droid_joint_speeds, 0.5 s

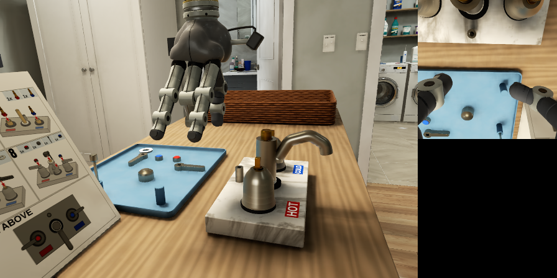R joints 27 25 42 112 -37 58 -84, 561 69 998, 0 1 -100, -8 100 1, 71, tips 0 -57 176, 30 125 157, 0 37 166, -30 125 157. Torso joints 777. Base. Camera 327 537 1117, 43 -86 -28, -90 -43 -5

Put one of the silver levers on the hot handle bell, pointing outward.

[-0.11, 0.17, -0.18, -0.24, -0.02, 0.05, 0.34, 0.75, 0.000, 0.034, -0.036, 0.000, 0.000, 0.000, 0.000, -0.020, 0.000, 0.000, 0.000, 0.000, 0.000, 0.000, 0.000, 0.000]
